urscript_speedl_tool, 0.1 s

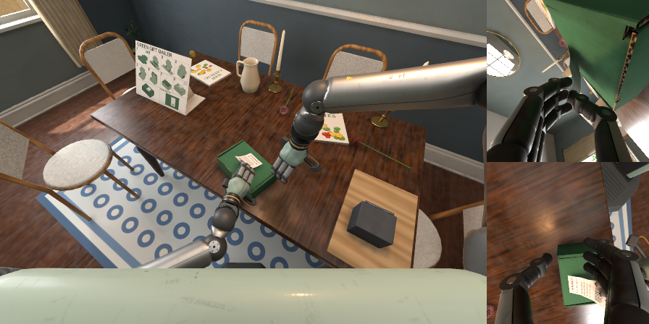R 160 572 357, -5 100 -4, -76 -7 -65, 49, tips 0 -34 145, 23 33 146, 0 32 146, -23 33 146. L 3 606 399, 27 15 95, -64 76 6, 0, tips 0 8 144, 23 -3 146, 0 -5 147, -23 1 144. Base. Head 0 55. Camera 1497, 0 82 57, 100 0 0

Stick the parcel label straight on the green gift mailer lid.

speedl(in_tool([0.000, 0.000, 0.000, 0.00, 0.00, 0.00]), a=5) # right
rq_move(156) # right
set_thumb([0.000, 0.000, 0.000]) # right
set_index([0.000, 0.000, 0.000]) # right
set_middle([0.000, 0.000, 0.000]) # right
set_ring([0.000, 0.000, 0.000]) # right
speedl(in_tool([0.001, 0.007, -0.002, 0.00, 0.00, 0.00]), a=5) # left
rq_move(255) # left
set_thumb([0.000, 0.000, 0.000]) # left
set_index([0.000, 0.000, 0.000]) # left
set_middle([0.000, 0.000, 0.000]) # left
set_ring([0.000, 0.000, 0.000]) # left
set_base([0.000, 0.000, 0.00])
set_head([0.00, 0.00])
